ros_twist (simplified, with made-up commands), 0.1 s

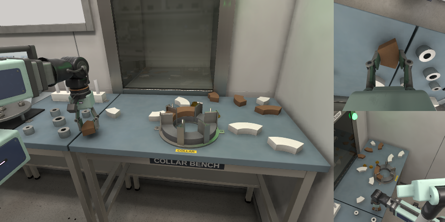R 156 475 801, 0 0 -100, -97 -26 0, 45. Base. Camera 563 -109 1174, -15 88 -45, 99 15 -4

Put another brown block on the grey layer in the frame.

twist: {linear: {x: 0.197, y: -0.007, z: 0.184}, angular: {x: 0.01, y: 0.00, z: 0.56}}
gripper: {position: 0.034}
cmd_vel: {linear: {x: 0.000, y: 0.000}, angular: {z: 0.00}}
